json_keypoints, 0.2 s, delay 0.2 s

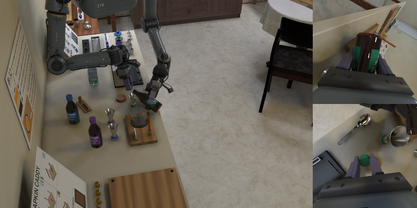R 200 -6 69, 25 7 -97, 73 -67 14, 31. L 397 5 68, 60 -70 -40, 49 -7 87, 62. Base. Camera 1696 -693 1251, -68 39 -62, 51 86 -3
{"right": {"points": [169.8, -15.4, 184.9, 181.1, 10.6, 65.6, 218.3, -23.5, 72.6]}, "left": {"points": [325.4, 89.0, 115.0, 417.0, 2.2, 103.0, 377.0, 8.2, 32.1]}, "base": [0.0, 0.0, 0.000]}

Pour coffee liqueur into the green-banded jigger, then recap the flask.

{"right": {"points": [170.0, -15.4, 185.1, 185.2, 7.0, 66.5, 214.6, -20.0, 72.0]}, "left": {"points": [323.3, 87.4, 123.3, 412.4, 2.9, 108.1, 391.1, 12.1, 52.2]}, "base": [0.1, 0.1, 0.000]}
